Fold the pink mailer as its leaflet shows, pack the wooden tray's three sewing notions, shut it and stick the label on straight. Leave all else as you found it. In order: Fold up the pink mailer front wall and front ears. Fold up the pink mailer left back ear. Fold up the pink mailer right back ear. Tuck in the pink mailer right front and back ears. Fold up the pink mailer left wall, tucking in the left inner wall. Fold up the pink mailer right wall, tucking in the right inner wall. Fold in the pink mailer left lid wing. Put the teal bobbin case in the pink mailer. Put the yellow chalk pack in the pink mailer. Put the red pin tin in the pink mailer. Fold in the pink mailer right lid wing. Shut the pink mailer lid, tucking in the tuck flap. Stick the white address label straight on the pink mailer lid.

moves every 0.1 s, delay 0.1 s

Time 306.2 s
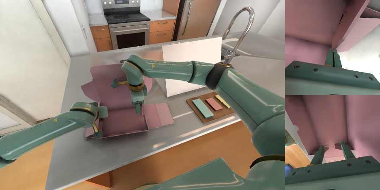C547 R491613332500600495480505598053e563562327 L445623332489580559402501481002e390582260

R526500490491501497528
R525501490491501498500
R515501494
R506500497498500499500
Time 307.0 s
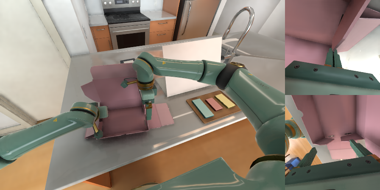C547 R502613328504598482481518597109e571562326 L445623332489580559402501481002e390582260

R500500499
hold
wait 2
R501505499
R501511497500501500500
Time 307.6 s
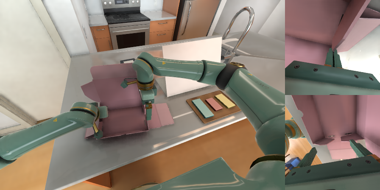C547 R501613328504598482481518597109e571562326 L445623332489580559402501481002e390582260

R501512495501501500500
R501509493503500501500
R501509494506500501500
R501510496507500501500
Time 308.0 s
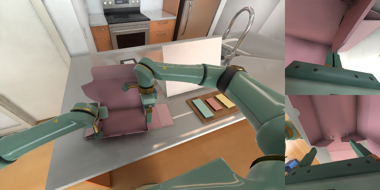C547 R502617326502599487482513598109e572564325 L445623332489579560402500481002e390582260

R500509501505500501500
R499508506502500500481
R498509510501500500500
R497511510502500500479
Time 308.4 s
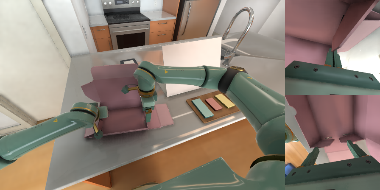C547 R501618328501600494482506598088e573565325 L444624332489580559402500481002e390582260

R494512511504500500500
R492511506504499500483 L500500500499500499518
R494511506
L500499501
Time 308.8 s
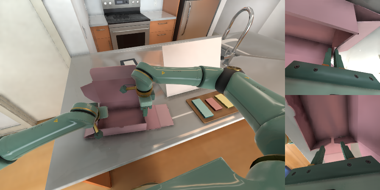C547 R499619331500600500482500598050e571565326 L445623332489579560402500481020e390582260

R500508501499500500500
L499499501
L498490500
L497479498499500500500
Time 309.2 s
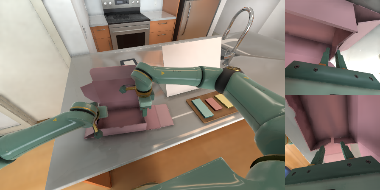C547 R498619331500600500482500598051e571565326 L444622332489580559402501481020e390582260

L495470496490500498500
L491466494482501495490
L478473492485501490500
L463485491493501485487
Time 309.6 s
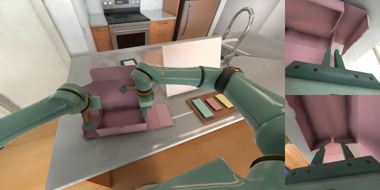C547 R498619331500600500482500598051e571565326 L441610329494588547402502482010e387574263

L454497490499500480500
L452506491502500478500
L458520493504500475500
L467532494505500474500
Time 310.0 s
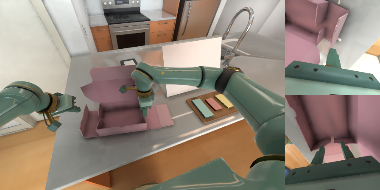C547 R498619331500600500482500598051e571565326 L423610325520587546406531482000e374572244

L480539497505500479500
L493539500504500485500
L500526501502499491500
hold
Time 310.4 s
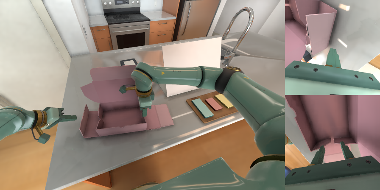C547 R498619331500600500482500598051e571565326 L416625324543575550419556485000e371578228

hold
hold
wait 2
L501501502
L501501502500501500500
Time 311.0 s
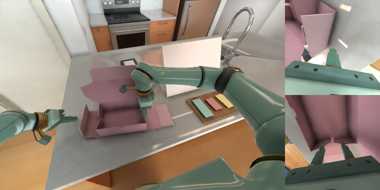C547 R498619331500600500482500598051e571565326 L416625324543574551420558484000e371579227

hold
hold
R499510501 L501494502501501492500
R496511501 L503487504503502483540
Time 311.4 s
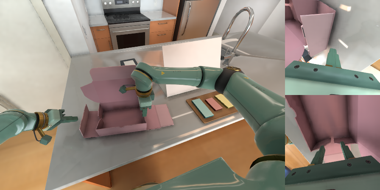C547 R498619331500600500482500598051e571565326 L416625324545574551420559485000e372579227

R495512500 L506487505503502481540
R496513500 L512491506503501483540
R499512500497502499500 L519495506502501486534
R501512500496503499503 L523498505502500489540
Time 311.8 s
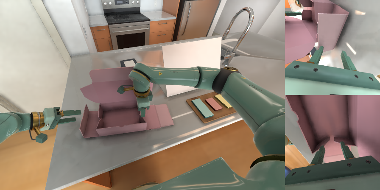C547 R496620331500600500482500598051e569566326 L420620326563558552437577489071e373582226

L516500504501500494526
R502511501 L506500502
hold
L502501501
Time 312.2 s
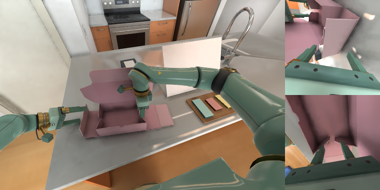C547 R496620330500600497484503599052e569566326 L425620327567552553443582491100e375585227

L510504503
L519507504
L520506505
L517503504
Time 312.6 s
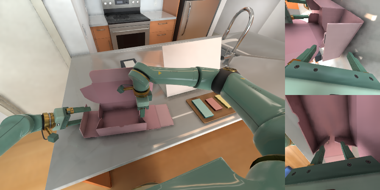C547 R496620330500600497484503599052e569566326 L431622327567552553443582491100e376587228

L514498504
L514494504
L512490504
L511487503
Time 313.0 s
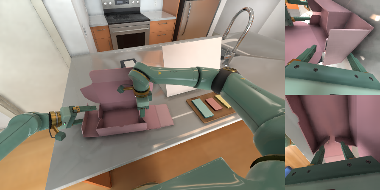C547 R496620330500600497484503599052e569566326 L436620328567552553443582491101e377588231

L511486503500500500500
L512488504500500502497
L514492504499500506500
L515495504498500509484
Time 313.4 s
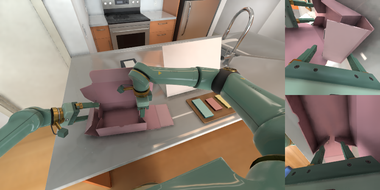C547 R496620330500600497484503599052e569566326 L441615329565554553441580490098e377586233

L511498504499500506500
hold
L501500502
hold
hold
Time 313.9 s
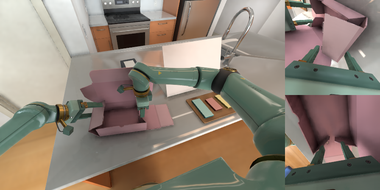C547 R496620330500600497484503599052e569566326 L444614330561560552435576490082e378585237

R502510501 L506504503498500509500
R502508501499501499510 L510507504497500518483
L511508504497500523500
L508508503496500523492
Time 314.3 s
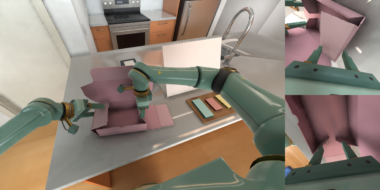C547 R496619330500600497485502599061e569566326 L446616330550570550424563488066e379583241

L506507503496500523500
L504506502496500523495
L503506502496500523500
L502505502496500523497
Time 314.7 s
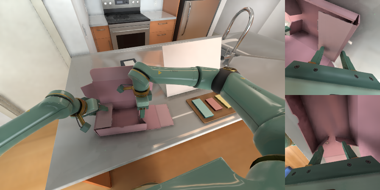C547 R496619330500600498484502599060e569566326 L448619330524585546407534485053e383580253

L503504502496500523500
L503503502497500522500
L501508502498500515500
L499514501500500507497
